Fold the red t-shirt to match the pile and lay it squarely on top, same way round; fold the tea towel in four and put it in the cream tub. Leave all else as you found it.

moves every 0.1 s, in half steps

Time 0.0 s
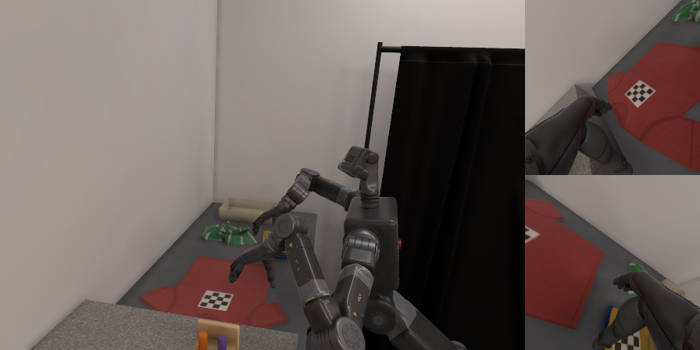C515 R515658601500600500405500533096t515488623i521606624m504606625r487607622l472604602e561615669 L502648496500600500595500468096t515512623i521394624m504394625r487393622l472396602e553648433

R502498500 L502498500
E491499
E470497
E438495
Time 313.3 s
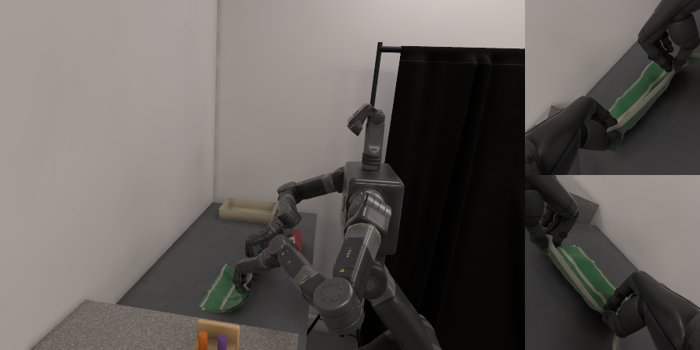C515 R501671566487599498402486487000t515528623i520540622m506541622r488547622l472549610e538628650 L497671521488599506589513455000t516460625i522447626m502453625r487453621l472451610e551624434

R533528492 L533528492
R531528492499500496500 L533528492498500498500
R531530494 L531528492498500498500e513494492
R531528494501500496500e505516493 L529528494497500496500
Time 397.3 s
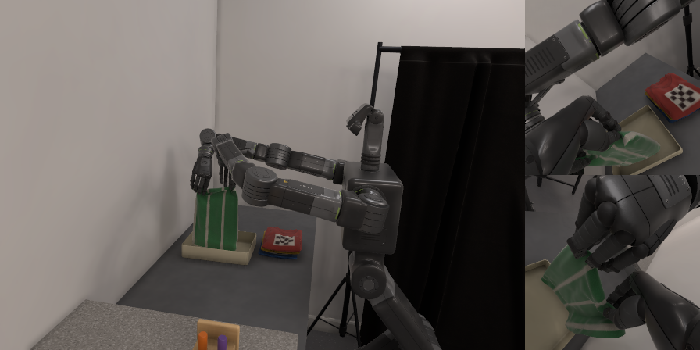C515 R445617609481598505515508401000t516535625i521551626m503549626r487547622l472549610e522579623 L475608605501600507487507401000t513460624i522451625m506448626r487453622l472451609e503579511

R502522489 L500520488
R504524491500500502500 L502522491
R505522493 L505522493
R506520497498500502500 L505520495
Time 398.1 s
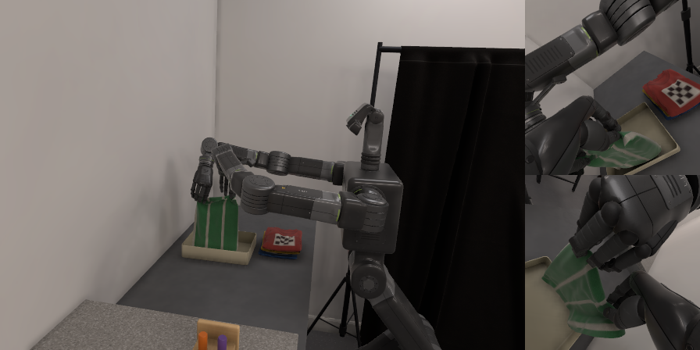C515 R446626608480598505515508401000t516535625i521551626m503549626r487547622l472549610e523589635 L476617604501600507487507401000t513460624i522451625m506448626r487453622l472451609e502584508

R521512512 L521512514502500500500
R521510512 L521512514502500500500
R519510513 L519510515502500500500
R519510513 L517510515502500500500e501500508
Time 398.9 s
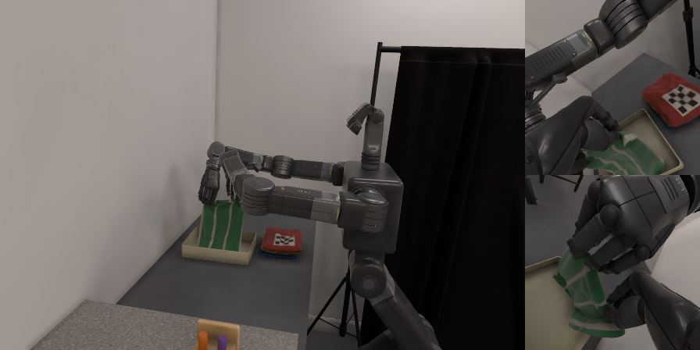C515 R453631614480598505515508401000t516535625i520551626m503549626r487547622l472549610e528596648 L483623612502599510487510401000t513460624i522451625m506448626r487453622l472451609e502586511

R511510516 L511510516504500499500
R509510517 L509510517
R507510517500502500500 L509510517
R509512517 L509512517
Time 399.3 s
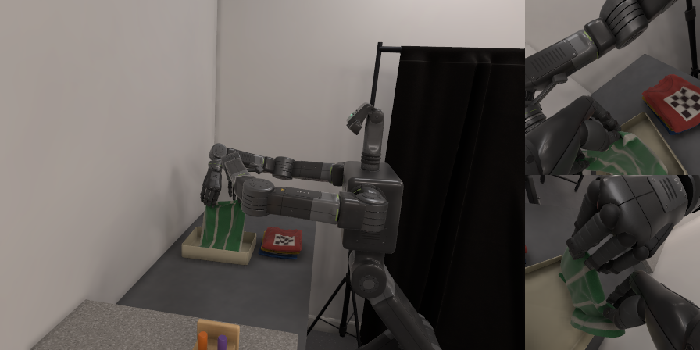C515 R454633618480598505514508401000t516535625i521551626m503549626r487547622l472549610e530598651 L484625615502599511487511401000t513460624i522451625m506448626r487453622l472451609e502588513

R509514517502502500500 L507512517502500502500
R507512517502502502500 L507512517
R505512515500502502500 L507514517
R507512517500502500500 L507514515
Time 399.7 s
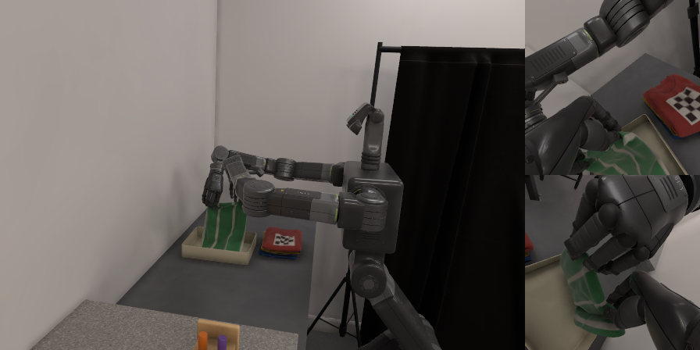C515 R455637622480598506513508401000t516535625i520551626m503549626r487547622l472549610e532600654 L485629620502599512487512402000t513460624i522451625m506448626r487453622l472451609e503590517

R507514517500502500500 L507514515502500500500
R507514517500502500500 L507514515
R505514517500502500500 L505514515
R505512517500502500500 L505514515
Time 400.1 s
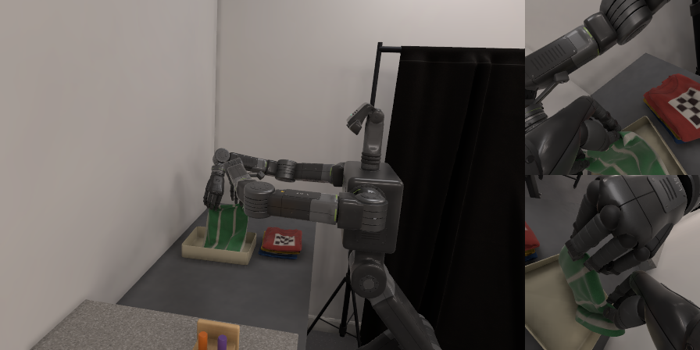C515 R456640627480598506511508401000t516535625i520551626m503549626r487547622l472549610e534602656 L486632624502599513487513402000t513460624i522451625m506448626r487453622l472451609e504592520

R505512515500504500500 L507514515502500500500
R507514515 L507514515
R507514515 L505514515
R505514517500502500500 L505514515
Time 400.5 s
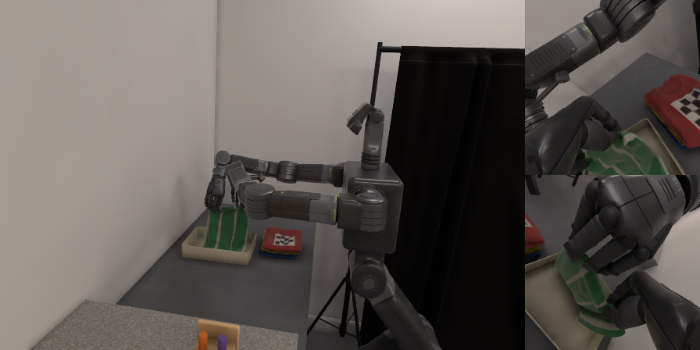C515 R457644630480598506510508401000t516535625i521551626m503549626r487547622l472549610e535604658 L487636628502599513487514402000t513460624i522451625m506448626r487453622l472451609e504595524

R505514517 L505514515502500500500
R505514515502504500500 L505516513
R505516515 L505516515e507508517
R505516513500502502500 L505516513502500502500e505504515
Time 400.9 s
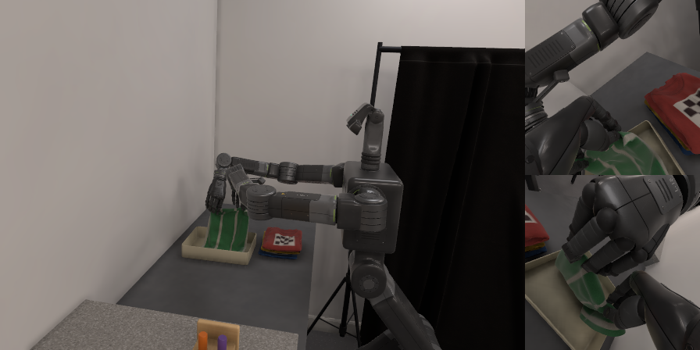C515 R457647634481598507507509401000t516535625i520551626m503549626r487547622l472549610e536606660 L487639631503599514487514402000t513460624i522451625m506448626r487453622l472451609e506597527

R507516515500502502500 L505514513
R507514513500504500500 L506514511
R505516513 L506516511
R504518511500504500500 L504518509502500500500
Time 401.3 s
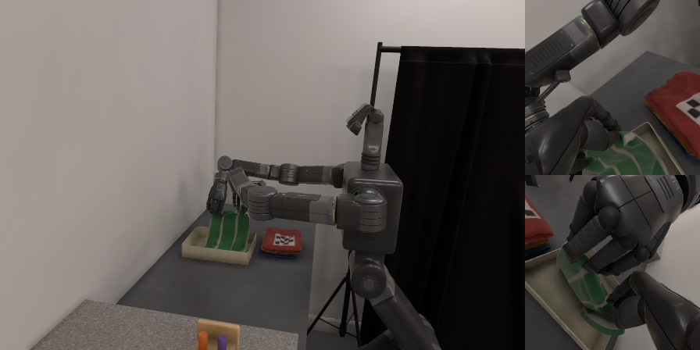C515 R458651638481598507505508400000t516535625i521551626m503549626r487547622l472549610e538608661 L488643634502599515487515402000t513460624i522451625m506448626r487453622l472451609e507598530

R504518511 L504520511
R504516511500504500500 L504518511
R504516511500504500500 L504518509
R504518511500504500500 L503520507502498500500
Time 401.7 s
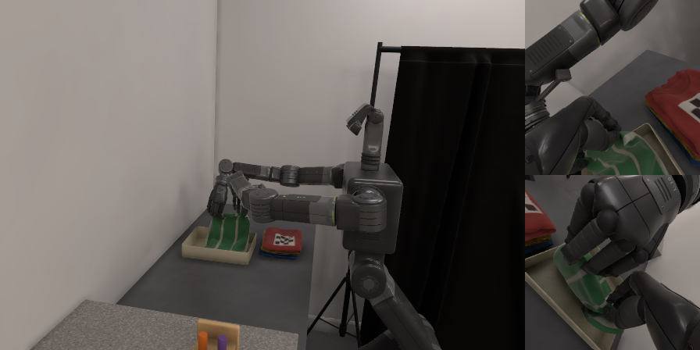C515 R458655640481598507503508400000t516535625i521551626m503549626r487547622l472549610e539610662 L488647637502599515487516402000t513460624i522451625m506448626r487453622l472451609e508602533

R502520510502504500500 L503520507
R501516508502504502500e503500504 L501516508502500502500
R503514506500504502500 L501514506
R503508506 L503510504
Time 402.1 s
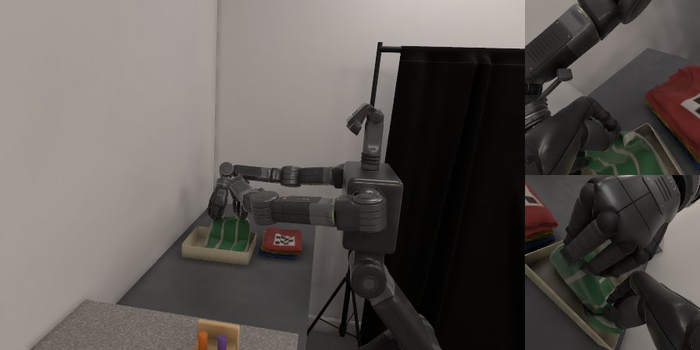C515 R458659643480598508499508400000t516535625i521551626m503549626r487547622l472549610e540611663 L488652639502599517487517402000t513460624i522451625m506448626r487453622l472451609e509604535

R502506502 L502506502
hold
hold
hold
hold
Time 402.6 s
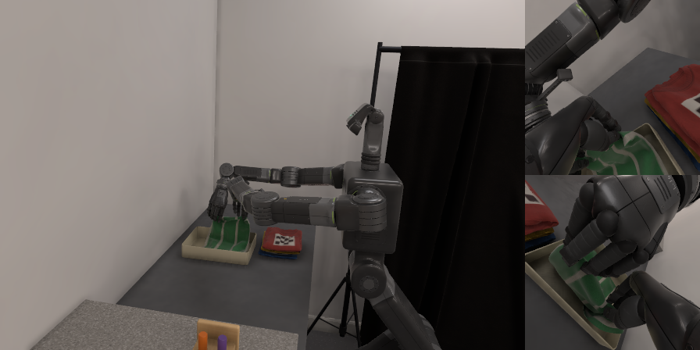C515 R458660643480598508499508400000t516535625i521551626m503549626r487547622l472549610e540611663 L488653639502599517487517402000t513460624i522451625m506448626r487453622l472451609e510605536

R501492494 L501492496
R500484492 L500482492
R499472486 L499472486
R499464482 L499466482
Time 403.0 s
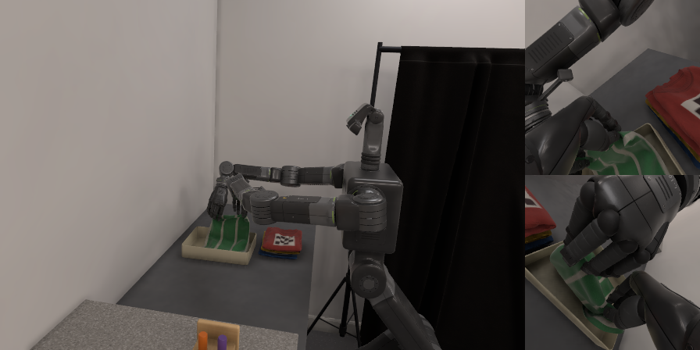C515 R458657642481598508499508400000t516535625i521551626m503549626r487547622l472549610e540610663 L488649638502599517487517402000t513460624i522451625m506448626r487453622l472451609e509604534

R496462480500498500500 L499462482498500498500
R497464482 L499462482
R499464482 L499462484
R499462482498498500500 L499464482e492474487
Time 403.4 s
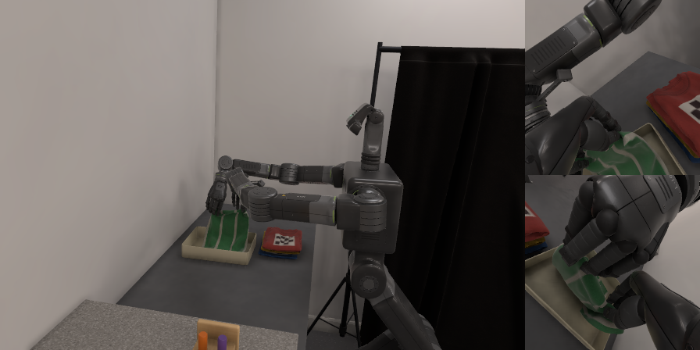C515 R457649638481598508501508400000t516535625i521551626m503549626r487547622l472549610e539607662 L487642635502599516487516402000t513460624i522451625m506448626r487453622l472451609e507600531

R498464480 L496462480e492472487
R496464480 L496462480498500500500e495478487
R496464480 L498464480e496482489
R498466480500498500500 L498466480
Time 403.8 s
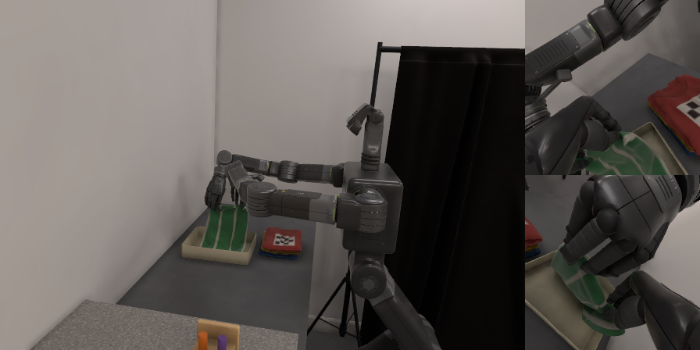C515 R456643635480598507501507400000t516535625i521551626m503549626r487547622l472549610e537604661 L486636632502599515487515402000t513460624i522451625m506448626r487453622l472451609e506595528

R498466480 L498464480498500500500
R496464478500498500500 L498464480
R498464480 L496464478
R498466478500498500500 L498466480
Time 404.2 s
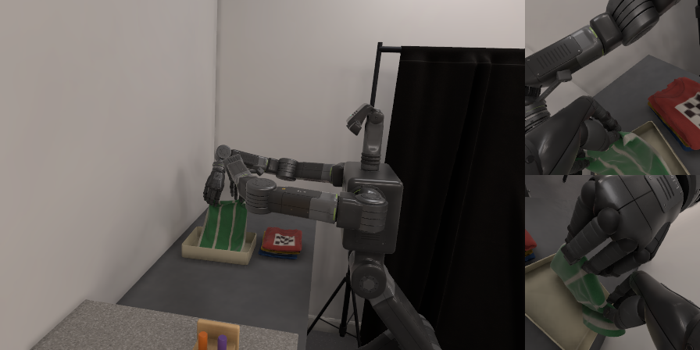C515 R455636631481598506503507400000t516535625i521551626m503549626r487547622l472549610e535601659 L485628627502599514487514402000t513460624i522451625m506448626r487453622l472451609e505591525

R498464478 L498464480498500500500
R498464480500498500500 L498462480
R496460480500498500500 L496460478498500500500
R496460478500498500500 L498460478
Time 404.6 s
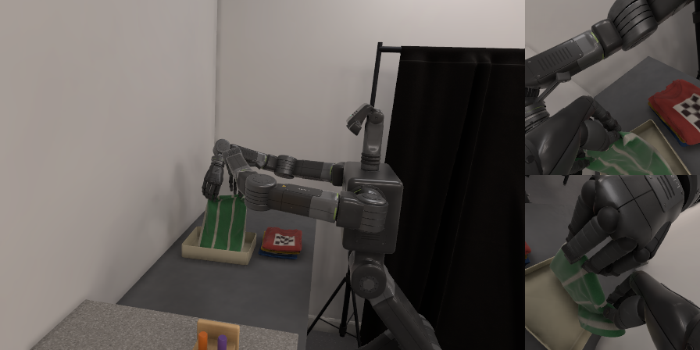C515 R454629627481598506504507400000t516535625i521551626m503549626r487547622l472549610e533598656 L484621623502599512487512402000t513460624i522451625m506448626r487453622l472451609e504587522

R498460478500498500500 L498458478498500500500
R498458478500498500500 L498458478
R498460478500498500500 L498460478498500500500e500474492
R498460478500498500500 L498460478e500474492
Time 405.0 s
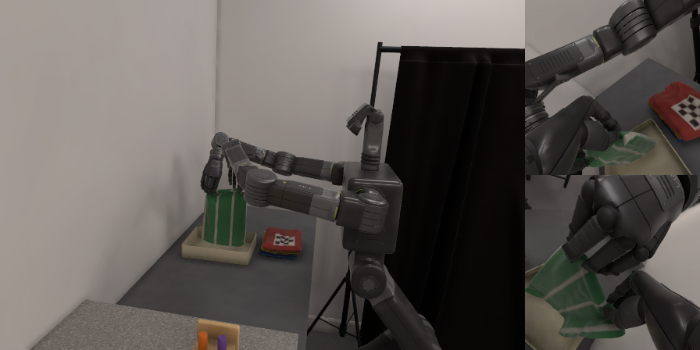C515 R453621623481598505506506400000t516535625i521551626m503549626r487547622l472549610e530593652 L483613619501599511487511401000t513460624i522451625m506448626r487453622l472451609e504582519

R498464478500498500500 L496462476498500500500e500476492
R496464478500496502500e490472479 L496464476
R498468476 L495468474498500500500
R498466476 L497468474
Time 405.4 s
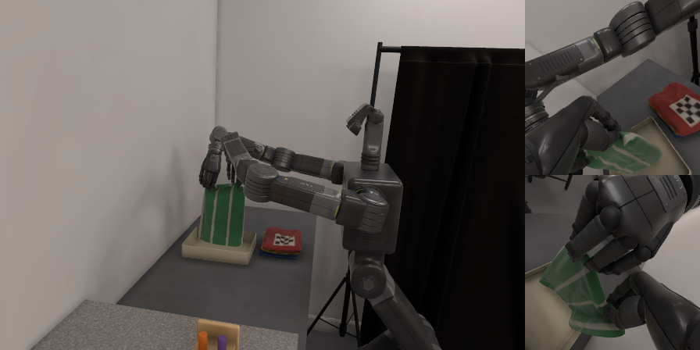C515 R452614618480598505508506401000t516535625i521551626m503549626r487547622l472549610e529588649 L482606615501600510487510401000t513460624i522451625m506448626r487453622l472451609e504578517

R497474474500498500500 L499472474498500500500
R497476472 L497476474
R497482472500498500500 L497480472498500500500
R496484470 L496484470
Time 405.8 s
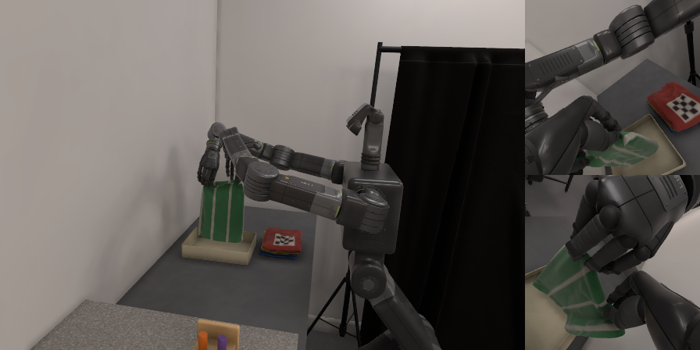C515 R451610613480598504509506401000t516535625i521551626m503549626r487547622l472549610e527585644 L481602610501600509487509401000t513460624i522451625m506448626r487453622l472451609e504576513

R496490468502498500500 L496488466498500500500
R495492462502496500500 L495492462
R494492458 L494492458498500500500
R493492454500498502500 L493492454
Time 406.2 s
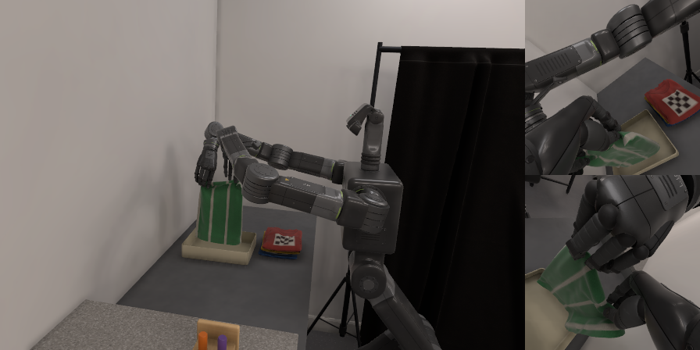C515 R450608607481598505511507401000t516535625i521551626m503549626r487547622l472549610e525583638 L480601603501600508487508401000t513460624i522451625m506448626r487453622l472451609e503576508

R493492454500498502500 L493492454496500501500
R494494456 L494494456
R497494460500498500500 L495496462e501494471
R498498466 L496498466498500498500
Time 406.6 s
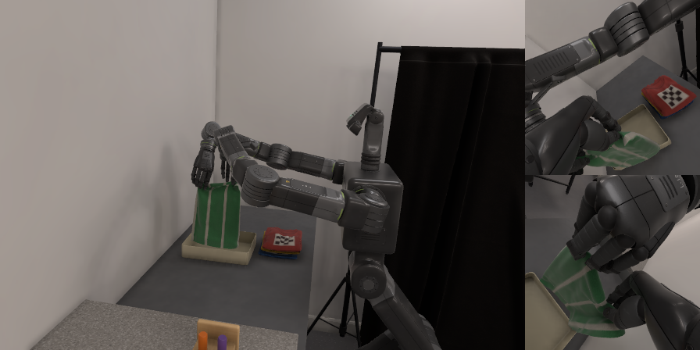C515 R448608598480598504512507401000t516535625i521551626m503549626r487547622l472549610e523581631 L478600594501600506487506401000t513460624i522451625m506448626r487453622l472451609e503575501

R499502474500498500500 L499500474
R498508480 L500506480498500500500
R499520486 L499520484
R502532487 L499532486
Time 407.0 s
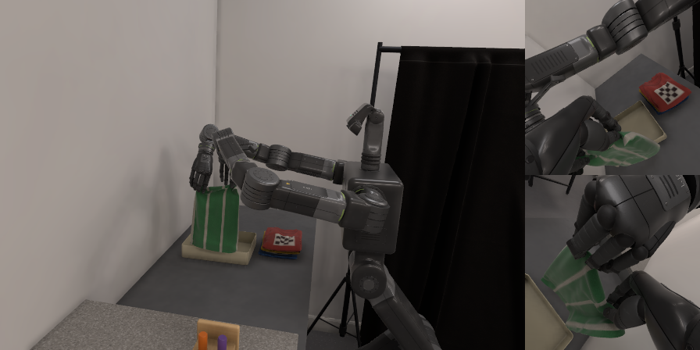C515 R447611593480598504513507401000t516535625i521551626m503549626r487547622l472549610e522582628 L477603589501600505487505401000t513460624i522451625m506448626r487453622l472451609e503576497

R502540491 L502540489
R502542491 L501542494
R504538497 L502538498
R505530505 L505530503
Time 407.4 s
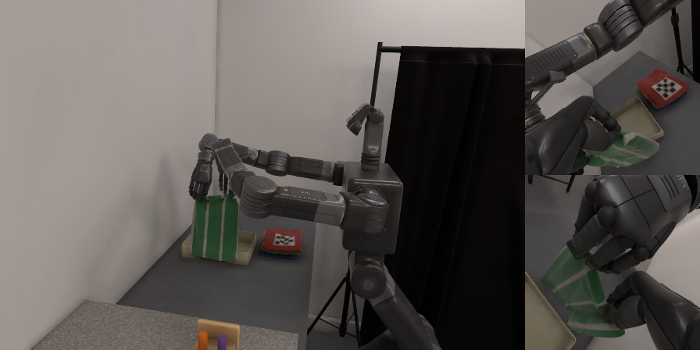C515 R447619592480598504513507401000t516535625i521551626m503549626r487547622l472549610e522588630 L477611588501600505487505401000t513460624i522451625m506448626r487453622l472451609e503581494

R506522519e506512519 L507522517
R510522531e507514527 L510520531
R509518537e507512525 L509518537
R509516537e511514524 L509516537
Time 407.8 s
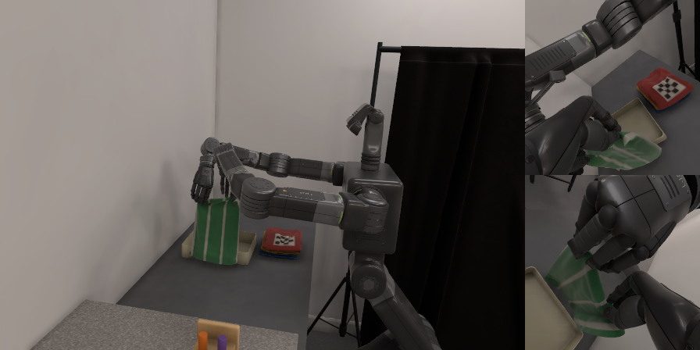C515 R448624598480598504513507401000t516535625i521551626m503549626r487547622l472549610e523591636 L478616594501600505487505401000t513460624i522451625m506448626r487453622l472451609e502583498

R508512533e510508522 L509512535502500500500
R510510531 L510510533
R510506531 L510508533504500499500
R510506533 L511508535e501504528
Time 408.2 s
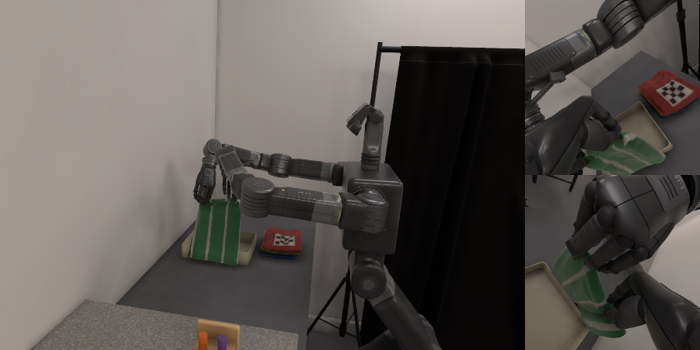C515 R449626605480598504513507401000t516535625i521551626m503549626r487547622l472549610e525593641 L480618602502600507487507401000t513460624i522451625m506448626r487453622l472451609e502585504

R508506533 L509508535e503500528
R508506533 L509508535502500502500
R510506531 L509506535504500501500
R510508531 L510508533
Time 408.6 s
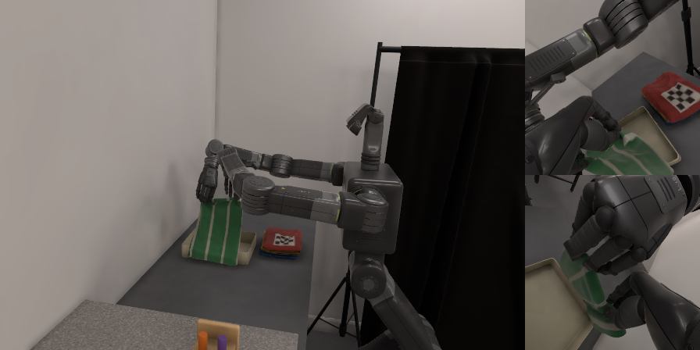C515 R451628612480598504513507401000t516535625i521551626m503549626r487547622l472549610e527594645 L481621610501600508487508401000t513460624i522451625m506448626r487453622l472451609e502586510

R510508531 L510508531504500499500
R508508531 L508508531
R507510529 L508510531
R507510529 L508512531502500500500
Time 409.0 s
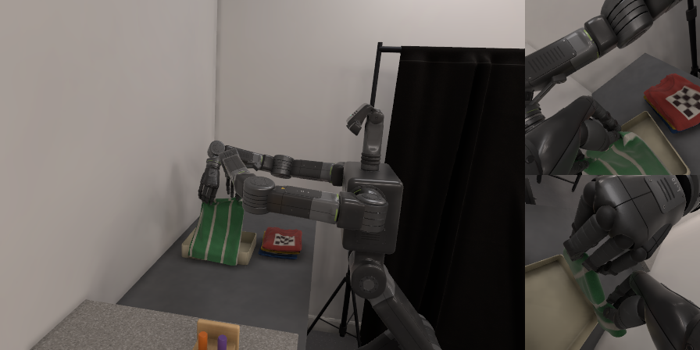C515 R452630619480598504513507401000t516535625i521551626m503549626r487547622l472549610e528596649 L482623617502600510487510401000t513460624i522451625m506448626r487453622l472451609e503587516

R509512529 L510516531
R509514529500502500500 L507516529504500501500
R509518529 L507518529
R507518527500502500500 L507518529
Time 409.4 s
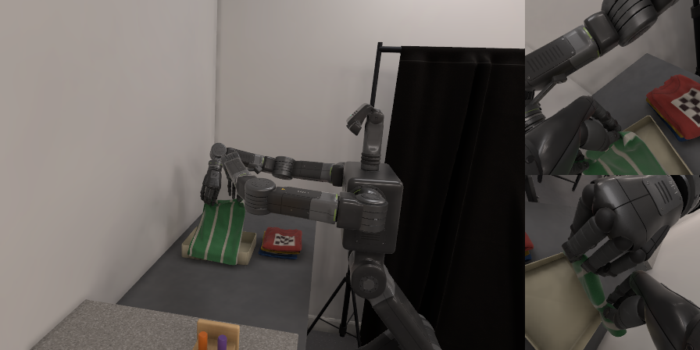C515 R453634625480598504512506401000t516535625i520551626m503549626r487547622l472549610e530598652 L483627624502599511486511402000t513460624i522451625m506448626r487453622l472451609e504590522

R507518527 L509520527502500500500e509508525
R507520525500502500500 L509522527
R509522525500504500500 L507522525504498499500
R509522525 L506522523
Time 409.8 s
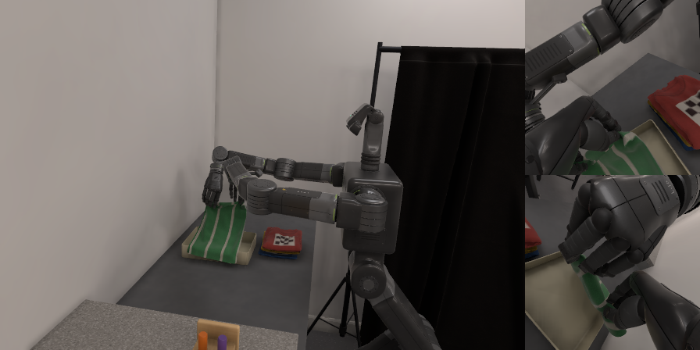C515 R454639631481598504510506401000t516535625i521551626m503549626r487547622l472549610e532601655 L484632630502599513487513402000t513460624i522451625m506448626r487453622l472451609e505592527

R508522523502502502500 L506522521
R506524519502504500500 L508524519502500502500
R506526519500506500500 L505528517504500501500
R505528517 L505528515
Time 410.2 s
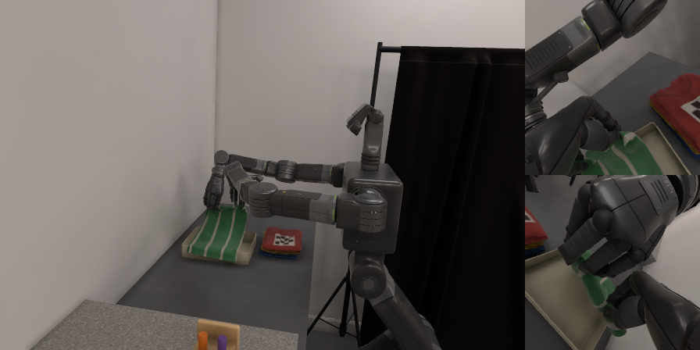C515 R455645636481598505507506400000t516535625i521551626m503549626r487547622l472549610e534603657 L485638634502599515487515402000t513460624i522451625m506448626r487453622l472451609e507596531

R507526515500504500500 L505526513504500499500
R506522511 L506520511504500499500
R505514507500504502500 L505514507
R503510506 L503510504
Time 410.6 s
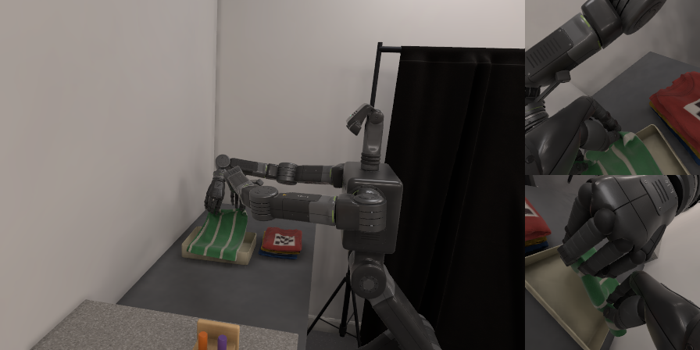C515 R455650639480598505505506400000t516535625i521551626m503549626r487547622l472549610e536606659 L486643637502599516487517402000t513460624i522451625m506448626r487453622l472451609e508600534

R502504502
R502500498 L504500497502500500500
hold
hold
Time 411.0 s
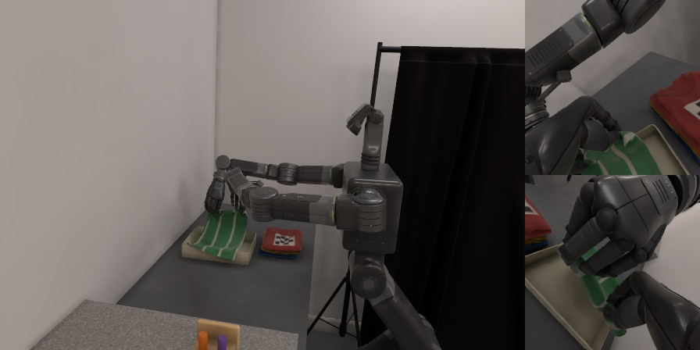C515 R455650639480598505505506400000t516535625i521551626m503549626r487547622l472549610e536607659 L486643637503598517487517402000t513460624i522451625m506448626r487453622l472451609e508601534

hold
hold
hold
L502496498
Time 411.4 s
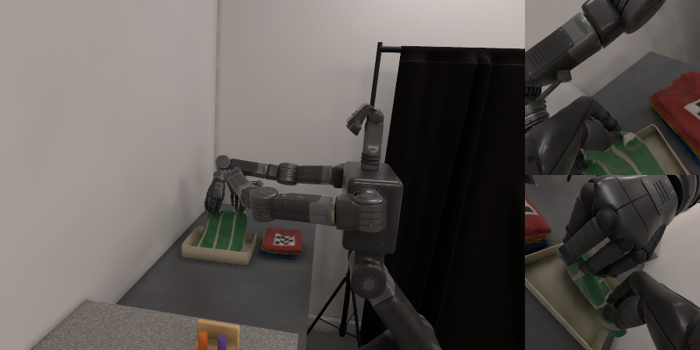C515 R455650639480598505505506400000t516535625i521551626m503549626r487547622l472549610e536607659 L486643637503598517487517402000t513460624i522451625m506448626r487453622l472451609e508601534

hold
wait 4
R504498501 L505498503
R505498505 L506498511
R506498511500502500500 L508500519
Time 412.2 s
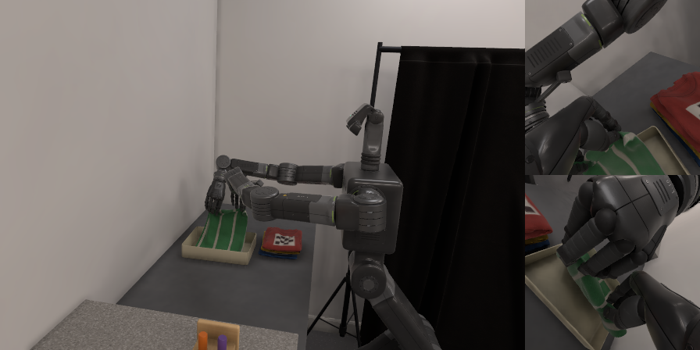C515 R455650640480598505505506400000t516535625i521551626m503549626r487547622l472549610e536607659 L486643639503598517487517402000t513460624i522451625m506448626r487453622l472451609e509601535

R505498513 L508500523502500500500
R505502513 L506502519
R504502509502502500500 L505502513502500502500
R505506507e498496502 L505506505502500502500
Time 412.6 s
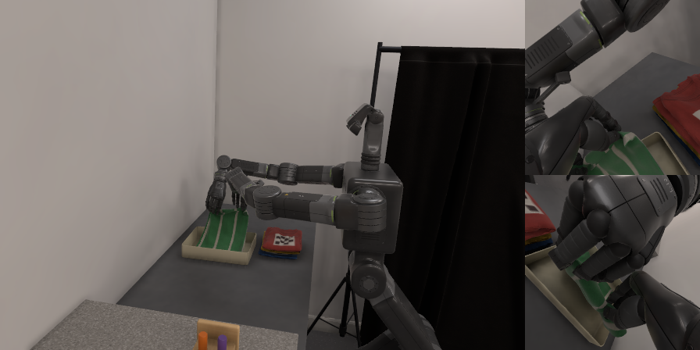C515 R456651643480598506503507400000t516535625i521551626m503549626r487547622l472549610e537607660 L487644643503598518487518403000t513460624i522451625m506448626r487453622l472451609e511601540

R505510503500502500500e503498504 L504510499
R505516503500502500500 L503516495
R504522501500502500500 L501522496
R504524499500502500500 L501522494
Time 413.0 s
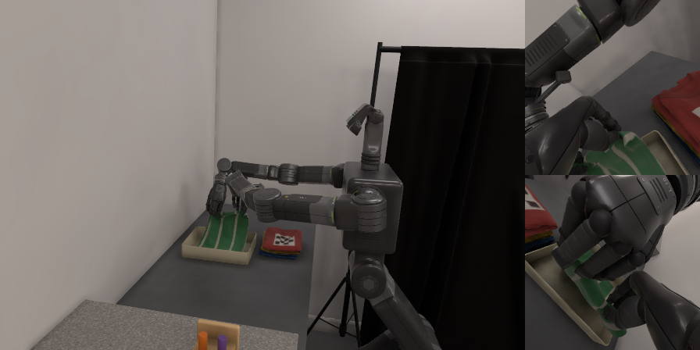C515 R456655644481598506502507400000t516535625i521551626m503549626r487547622l472549610e537608661 L487648643502598519487519403000t513460624i522451625m506448626r487453622l472451609e512604540

R504522499500502500500 L503522493e502508500
R502520498500502500500 L502520489
R501518496 L500516488498500500500
R501518496500502502500 L499516486
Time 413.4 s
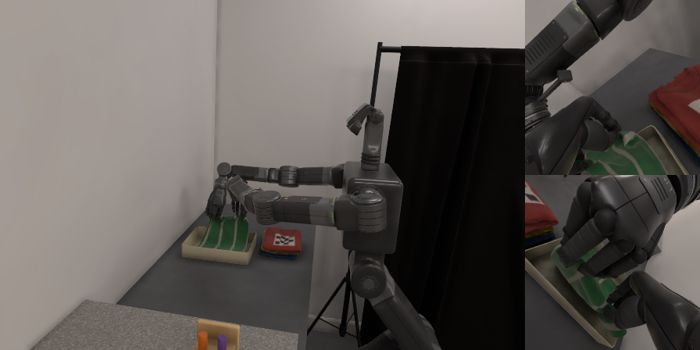C515 R456660644481598506501506400000t516535625i521551626m503549626r487547622l472549610e538610660 L487653642502598518487518402000t513460624i522451625m506448626r487453622l472451609e511605539

R501514496 L502512487
R504508497500502500500 L502508489
R503504495 L500504492
hold
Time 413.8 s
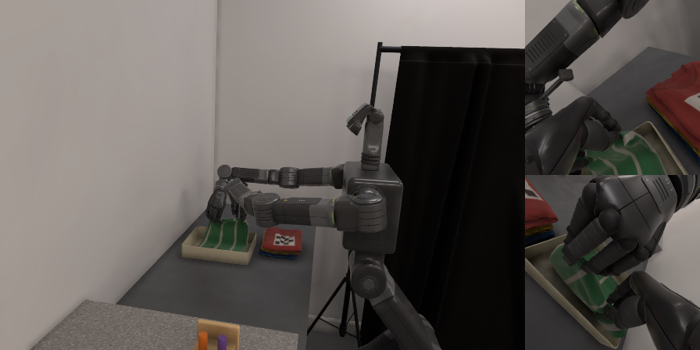C515 R456663644481598506499506400000t516535625i521551626m503549626r487547622l472549610e538611660 L486655640502598518487518402000t513460624i522451625m506448626r487453622l472451609e511607538

hold
hold
R502498498 L503498495498500500500
R501500496 L502500491
R501504494 L500504488498500500500
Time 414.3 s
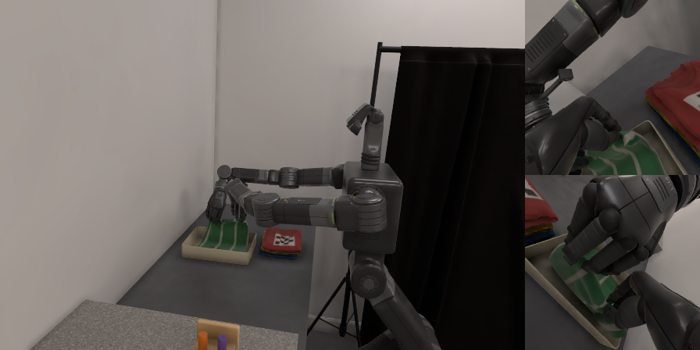C515 R456663644481598506500506400000t516535625i521551626m503549626r487547622l472549610e538612660 L486655640502599517487517402000t513460624i522451625m506448626r487453622l472451609e511607537

R500510492500502500500 L497510482498500500500
R500514490 L498512480496502501500
R500514488500502500500 L498514478494502501500
R499512486498502500500 L498516476
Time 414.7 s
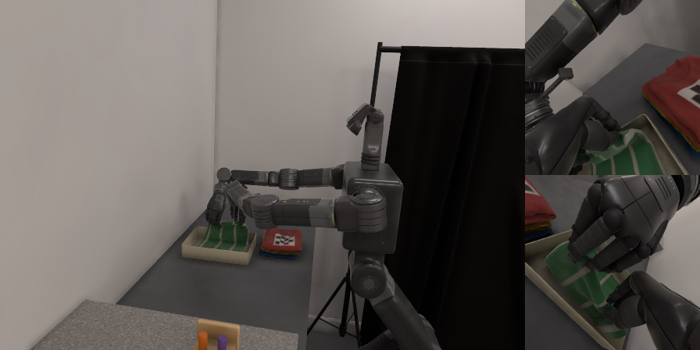C515 R456666642481598506499506400000t516535625i521551626m503549626r487547622l472549610e538613659 L485658636502599514486514402000t513460624i522451625m506448626r487453622l472451609e510608536

R499512486498504500500 L498516476496500501500
R499512486 L498516476494502501500
R499512486500502500500 L498514476494502501500
R499510486 L498514476494502501500
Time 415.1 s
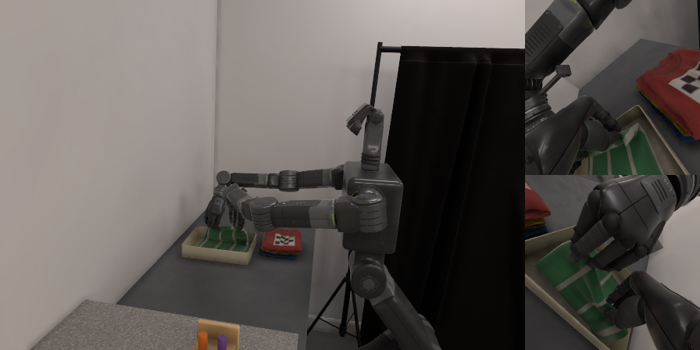C515 R455669640481598506497505400000t516535625i521551626m503549626r487547622l472549610e538615658 L485662632501599510485510402000t513460624i522451625m506448626r487453622l472451609e509609533

R499510486500502502500 L496514476
R499508486498504502500 L496514476496502501500
R499508486 L496514476494502501500
R497508484 L498514476494502501500
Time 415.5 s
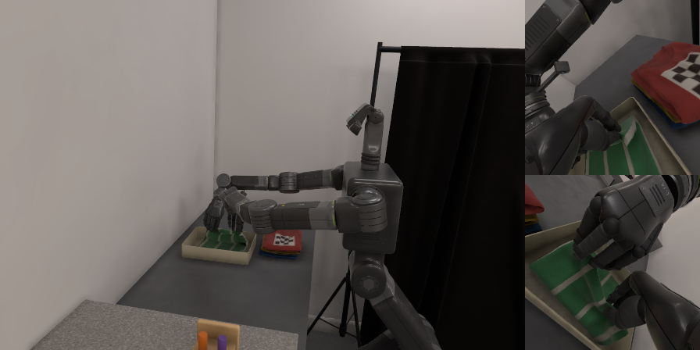C515 R455671637481598505495504400000t516535625i521551626m503549626r487547622l472549610e538617657 L483666627501600507484507402000t513460624i522451625m506448626r487453622l472451609e509610531

R497510482500502500500 L498514476494502501500e497498494
R497510482500504500500 L496514476494502501500e497496496
R499508482 L496514476494502501500
R499508482500502500500 L496516476494500501500
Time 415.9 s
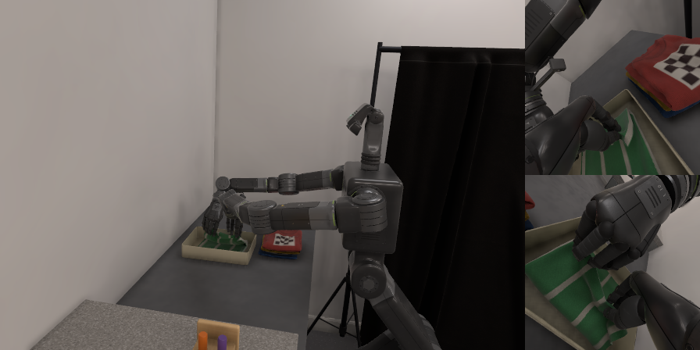C515 R454674634481598505493504400000t516535625i521551626m503549626r487547622l472549610e537618656 L482669623501600502482502402000t513460624i522451625m506448626r487453622l472451609e508610529

R497508482498502500500 L498516478494500501500
R497510484498504500500 L498514478494502501500
R497510484 L496516478494502501500
R499510484498502500500 L496518480494502501500
